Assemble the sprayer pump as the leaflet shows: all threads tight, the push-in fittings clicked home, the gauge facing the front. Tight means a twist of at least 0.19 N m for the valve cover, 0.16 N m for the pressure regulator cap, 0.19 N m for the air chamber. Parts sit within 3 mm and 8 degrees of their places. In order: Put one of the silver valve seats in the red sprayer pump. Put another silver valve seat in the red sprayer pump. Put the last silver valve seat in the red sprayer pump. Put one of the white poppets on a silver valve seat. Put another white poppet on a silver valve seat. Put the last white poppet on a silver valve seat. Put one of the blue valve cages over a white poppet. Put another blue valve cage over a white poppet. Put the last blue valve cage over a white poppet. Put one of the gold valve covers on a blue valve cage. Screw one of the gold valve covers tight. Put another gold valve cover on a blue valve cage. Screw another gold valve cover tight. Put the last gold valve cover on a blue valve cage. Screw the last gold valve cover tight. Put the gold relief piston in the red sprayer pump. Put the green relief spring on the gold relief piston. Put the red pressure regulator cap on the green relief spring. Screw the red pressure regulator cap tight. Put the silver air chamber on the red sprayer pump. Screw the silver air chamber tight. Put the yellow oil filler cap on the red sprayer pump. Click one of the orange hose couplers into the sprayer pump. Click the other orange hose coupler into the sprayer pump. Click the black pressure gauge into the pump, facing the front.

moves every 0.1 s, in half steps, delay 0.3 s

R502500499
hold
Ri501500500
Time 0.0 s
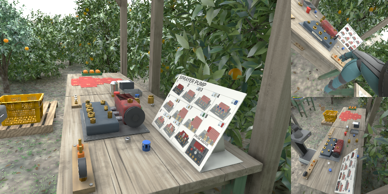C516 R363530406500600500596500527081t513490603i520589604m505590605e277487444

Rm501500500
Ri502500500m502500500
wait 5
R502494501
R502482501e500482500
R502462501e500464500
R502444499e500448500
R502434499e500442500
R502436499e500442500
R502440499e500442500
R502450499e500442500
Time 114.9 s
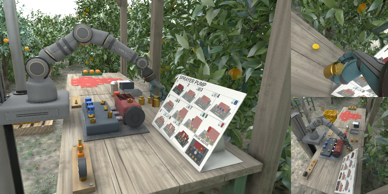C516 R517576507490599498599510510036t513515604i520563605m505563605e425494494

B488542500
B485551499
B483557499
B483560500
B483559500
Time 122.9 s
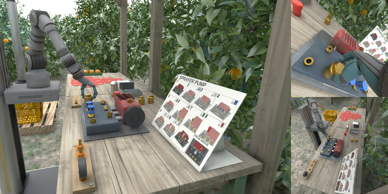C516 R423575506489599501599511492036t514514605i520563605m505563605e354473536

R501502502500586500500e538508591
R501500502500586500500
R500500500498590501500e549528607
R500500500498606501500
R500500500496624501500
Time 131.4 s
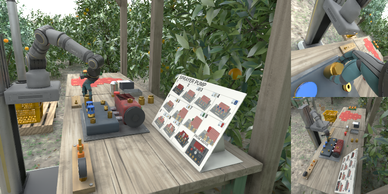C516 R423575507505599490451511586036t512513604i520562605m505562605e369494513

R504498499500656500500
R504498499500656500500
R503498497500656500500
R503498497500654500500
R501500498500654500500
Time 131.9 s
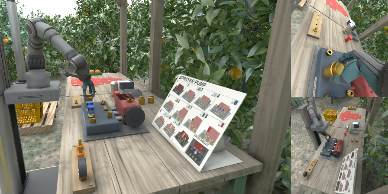C516 R424575507494599491552511585036t512513604i520562605m505562605e357483517

R501500496498654501500
R499500496498640501500
R499498498498618501500
R499498498499596498500
R500500500499584498500e525494574
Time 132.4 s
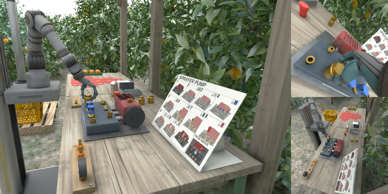C516 R424576506488599501599512497036t512514604i520562605m505562605e352474532

R500500500500580500500
R500498500500582500500e538506583
R500498500499584502500
R500498500497590503500t505528492
R500498500497608503500e556538603
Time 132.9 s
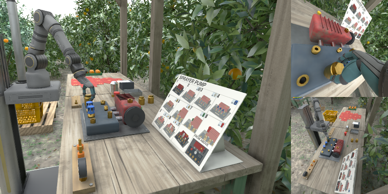C516 R423576506492599508578511439036t512514604i520563605m505563605e357472547

R500498500497628503500
R500496500497644503500
R500496500497650503500
R501496502497654503500
R501498502499654502500
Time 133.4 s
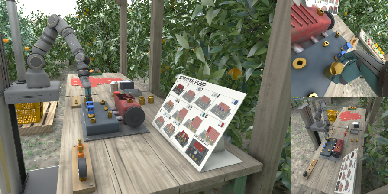C516 R423576506499599512513512402036t514513604i520563605m505562605e368480565

R501498502499654502500
R501498504501654502500
R501498504501654502500
R501498504502654501500
R501498504502654501500
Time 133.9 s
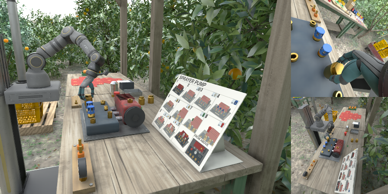C516 R423576506510599506420511441036t513513604i520563605m505562605e383496569

R501498504502642501500
R502498501502602501500
hold
hold
hold
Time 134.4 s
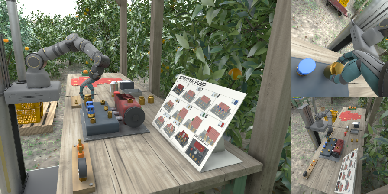C516 R423576506511599496407511534036t513514604i520563605m505562605e391504556

R500498500t503528492m500487496
hold
hold
R500498500498494501500t502520495i499490498m500491497
R500498500498492501500t500506499i500497499m500497499
R500498500500488500500t500499500i500501500m500501500
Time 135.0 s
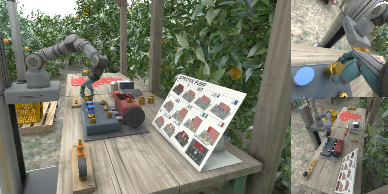C516 R423576506510599496411511544036t513514604i520563605m505562605e392505554

R499498498500484500500t500499500i500501500m500501500
R499498498500468500500t500499500i500502500m500502500
R499498498500446500500t500498500i500502500m500502500
R499498498500412500500t499494500i500506500m500506500
R501500498500384500500t499493500i500508500m500509500
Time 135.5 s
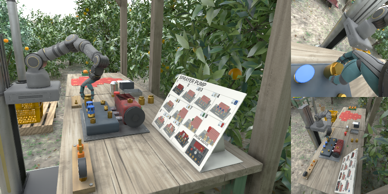C516 R423576506510599496407511535041t514511604i520565605m505565605e391505555

R501498498500364500500t499496500i500505500m500506500
R501498498498356501500t500499500
R501498498498352501500t500501500
R502498499499350502500m500499500
R504500501499350502500t500501500
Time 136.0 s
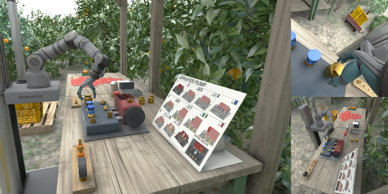C516 R423576506511599504408512462054t513505605i520572605m505572605e386498565

R504500501499350502500
R504500501500350500500t500501500
R502500501500352500500
R503502503500354500500
R503502503500358500500
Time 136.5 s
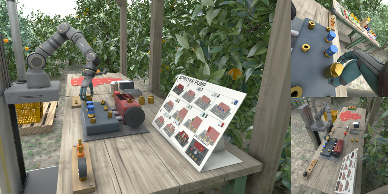C516 R423576506501599511486511402053t513506605i520572605m505572605e372484569

R505500503499378498500
R504494501499400496500
R504492499499420496500
R504494499499430498500
R504496499499432498500
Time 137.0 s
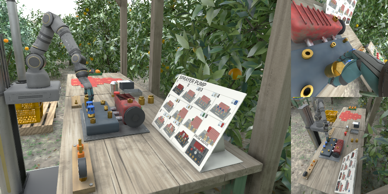C516 R423577506491599509573512433052t513507605i520572605m505572605e360473551

R504496499499432498500
R504496501499430498500
R504496501499428498500
R502496501501418498500
R502496501501396498500
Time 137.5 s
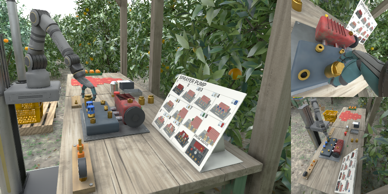C516 R423576506489599503594512468052t513507605i520572605m505572605e352473535

R502496501501374498500
R502496501501360498500
R501496502501354498500
R498498501502352499500
R496500501500352500500
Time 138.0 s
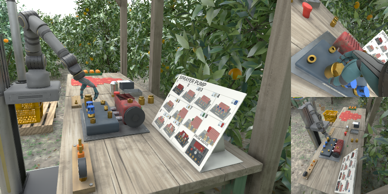C516 R423576507489599496591512539052t513507605i520572605m505572605e347479517

R496502499500352500500
R496502499500352500500
R496502499501352502500
R496500499501352502500
R496500499499352502500
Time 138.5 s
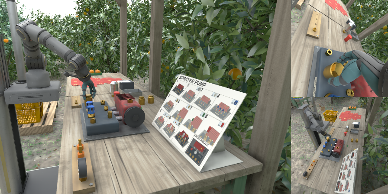C516 R423576507499599489514511598052t513507605i520572605m505572605e355493505

R498500501499352502500
R498498501498352501500
R500498500501368502500
R500498500501410502500
hold
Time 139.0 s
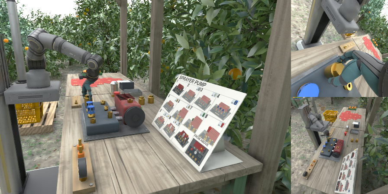C516 R423576506509599493423511563052t513507605i520572605m505572605e368501507

hold
hold
hold
hold
Rt500504500i500495500m500495500
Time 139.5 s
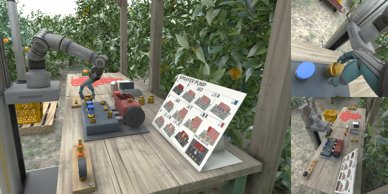C516 R423576506510599497405511529052t513507605i520572605m505572605e371501509

Rt500505500
Ri500495500m500495500
Rt500504500i500495500m500495500
Rt500504500i500495500m500495500
Rt500499500i500495500m500495500
Rt499500500i499500500m500499500
Rt500509499i499496500m500496499
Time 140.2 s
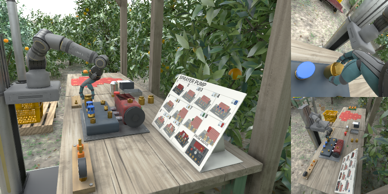C516 R423576506510599497405511529042t513511605i520565605m505565605e371501509

Rt501521496i499492498m500492497
Rt502529493i499487498m500487496
R501498502500510500500i499487497m500487496
R501496502500538500500t503528493i498485497m500486496
R501496502499572498500
R503496503499608498500e471498477
R503496503498630499500t504528492
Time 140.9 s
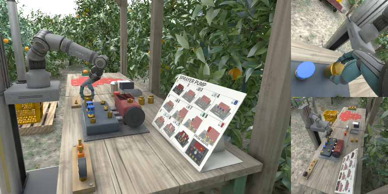C516 R423576506510599497406510532037t512514604i521563605m505563605e371501509

R504498501500644500500
R504498501500648500500
R504496501500650500500
R504496501500650500500
R504496499500650500500
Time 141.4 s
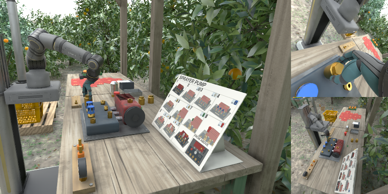C516 R423576507505599490455511588037t512514605i520563605m506563605e363499505

R504496499499652498500
R504496499499652498500
R501496498500652500500
R501498498500650500500
R501498498500646500500
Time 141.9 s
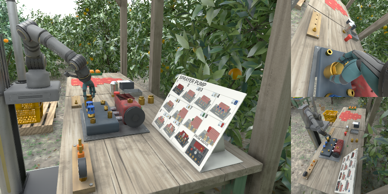C516 R424576507494599491553511584037t513513605i520563605m506562605e350486509

R499498498498634501500
R499498498498622501500
R498498499498608501500e531470602
R498496501500594500500
R500496500500584500500
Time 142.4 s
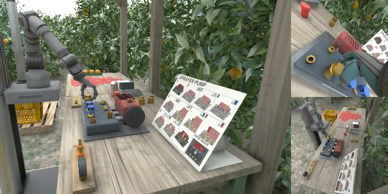C516 R424576506489599501599511501037t512513605i520563605m505563605e349474527

R500496500500576500500e536496583
R500496500499580502500
R500496500499586502500
R500496500497594503500e542516582
R500496500497606503500
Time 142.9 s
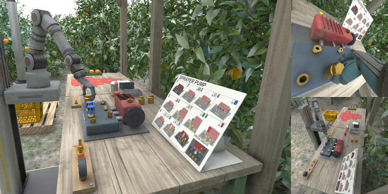C516 R423576506492599508581511442037t512514604i520563605m505563605e356472544

R500496500497624503500
R498494501497638503500
R498494501497646503500
R498496501499648502500
R499496502499648502500
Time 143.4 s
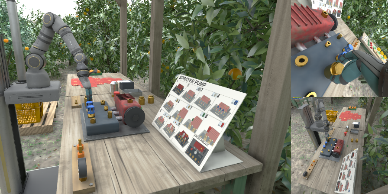C516 R423576506499599512523512403037t512514604i520563605m506563605e366477559

R499496502501648502500t505528492m499486496
R499496504501650502500
R499496504501650502500
R501496504501648502500
R501496504502620501500
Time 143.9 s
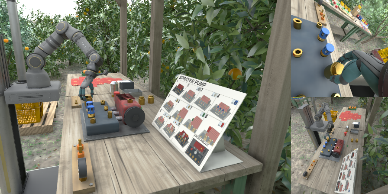C516 R423576506510599506422512438037t512513604i520563605m505563605e381490562

R501496502502576501500
hold
hold
hold
hold
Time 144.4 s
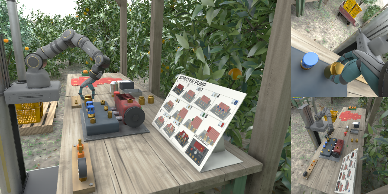C516 R423576506511599499401511506037t513514605i520563605m504563605e388499555

Rt503527493i499486497m500487496
R500496500500496500500t501513498i500493499m500494498
R500496500500492500500t500499500i499500500m500500501
R500496500499488498500i499501500m500501500
R500496500499484498500t500499500i499502500m500502500
R502498499500468500500t500499500i500502500m500502499
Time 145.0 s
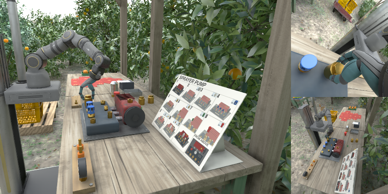C516 R423576506510599499401510506038t514513605i521564606m504563606e388499555

R501498498500446500500t500497500i500503500m500503500
R501500498500412500500t500492500i500507500m501508500
R501500498500384500500t499495500i500505500m501506500
R501500498500364500500t499497500
R502498499498354501500t499501500
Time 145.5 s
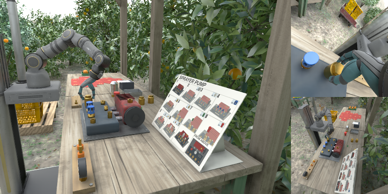C516 R423576506511599501402511485044t514510605i520567606m504567606e386496558

R502498499498350501500
R502500501499350502500
R504500501499350502500
R505500503500350500500
R505500503500350500500
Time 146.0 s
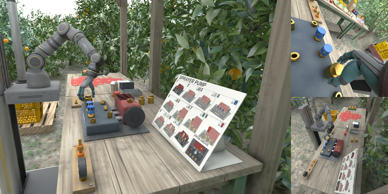C516 R423576506506599510454511412052t513507605i520571606m505572606e374484563

R504502505502354499500
R503500503499374498500
R504496501499396498500
R504494499499412496500
R504494499499422498500
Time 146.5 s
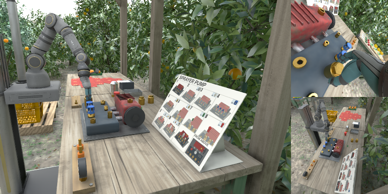C516 R423577506493599511551513415052t513507605i520571606m505572606e360474552

R503496497499426498500e461500421
R504496499499428498500
R504496501499430498500
R504496501501428498500
R502496501501412498500
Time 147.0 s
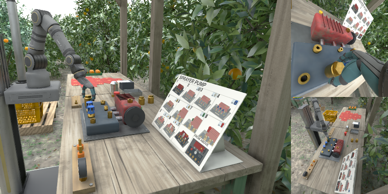C516 R423577506489599505590512458052t513507605i520571606m505572606e352473536

R502496501501388498500
R502496501501368498500
R502496501501356498500
R500498500501352498500
R498500501499350498500e530582421
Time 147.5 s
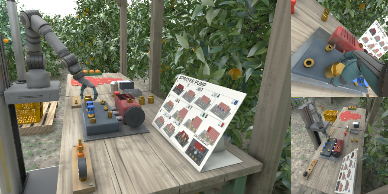C516 R423576507488599498598512517052t513507605i520571606m505572606e346478518

R496500499500350500500
R496500499500350500500
R496500499501350502500
R496502499501352502500
R496502501501352502500
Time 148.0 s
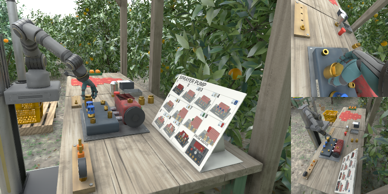C516 R423576507497599489526511596052t513507605i520571606m505572606e352494503

R498500501499352502500
R498498501499350502500
R498498501499352502500
R500498500501382502500
R500498500501428502500
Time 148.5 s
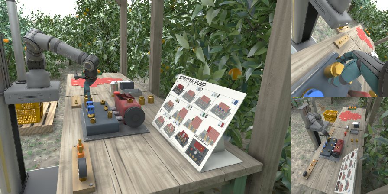C516 R423576506507599491439511579052t513507605i520571606m505572606e366503504

hold
hold
hold
hold
Rm500499500
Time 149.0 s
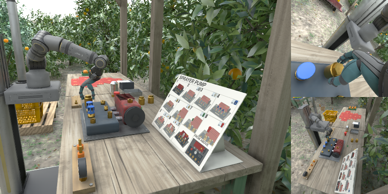C516 R423576506510599497405510529052t513507605i520571606m505572606e370503507

Rt500504500i500496500m500495500
hold
Rm500495500
Rt500504500i500495500m500495500
Rt500504500i500495500m500494500
Rt500504500i500495500m500494500
